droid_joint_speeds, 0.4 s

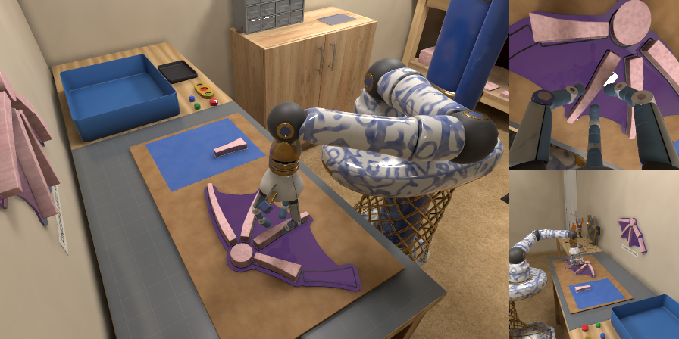R joints -84 83 -97 111 87 92 44, 451 228 49, 8 6 -100, 32 -95 -4, 34, tips 0 -25 147, 22 13 147, -21 13 146. Torso joints 468. Camera 631 689 624, -20 -73 -65, -95 30 -4

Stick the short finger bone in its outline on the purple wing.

[-0.19, -0.08, -0.03, 0.47, 0.49, -0.18, -0.29, 0.76, 0.000, 0.000, 0.000, -0.002, -0.003, 0.001, 0.000, 0.000, 0.000, -0.007]
